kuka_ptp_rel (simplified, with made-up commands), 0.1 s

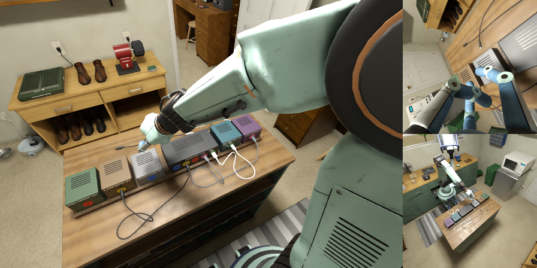R joints -14 1 127 -112 -12 -70, 468 175 1080, 56 37 -75, -73 -20 -65, 31, tips 0 28 102, 18 10 147, -19 11 147. Torso joints 278. Base. Camera 43 176 1527, 60 -28 -75, -43 -90 0

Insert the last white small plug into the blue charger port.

PTP_REL {A1 3.93, A2 2.04, A3 -3.25, A4 -2.61, A5 -4.95, A6 -1.71}
GRIP(31.2)
